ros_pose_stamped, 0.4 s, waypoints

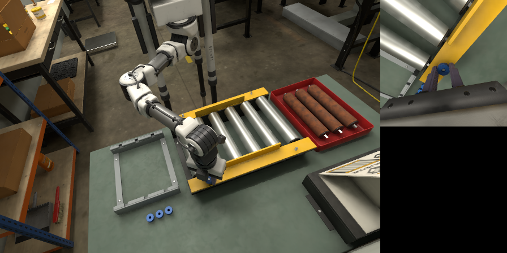R 827 -110 112, 0 0 -100, 65 76 0, 26. Base. Camera 1137 -170 768, -65 8 -76, 28 95 -15
pose: {position: {x: 0.8268, y: -0.1104, z: 0.1124}, orientation: {x: 0.347, y: 0.938, z: 0.000, w: 0.002}}
gripper: {position: 0.0261}
base: {forward: 0.0000, left: 0.0000, turn_left: 0.000}

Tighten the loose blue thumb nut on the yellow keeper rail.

pose: {position: {x: 0.8260, y: -0.1087, z: 0.1125}, orientation: {x: 0.754, y: 0.656, z: 0.002, w: -0.002}}
gripper: {position: 0.0147}
base: {forward: -0.0001, left: 0.0000, turn_left: 0.000}
